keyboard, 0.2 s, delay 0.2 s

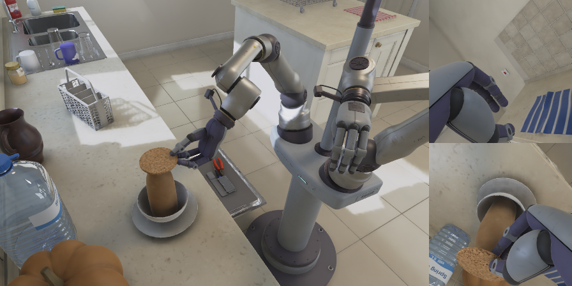R -103 552 589, -83 3 -56, 4 100 0, 1, tips 17 39 137, 23 57 138, 5 58 138, -12 52 133. L 271 467 473, -19 82 -54, 27 57 77, 28, tips 17 -29 137, 24 -73 137, 6 -73 137, -14 -75 134. Camera 770, 0 65 76, 100 0 0

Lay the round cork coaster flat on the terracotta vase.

R> f1 x1 thumb -1 -10 3 index 1 6 2 middle 0 1 2 L> x1
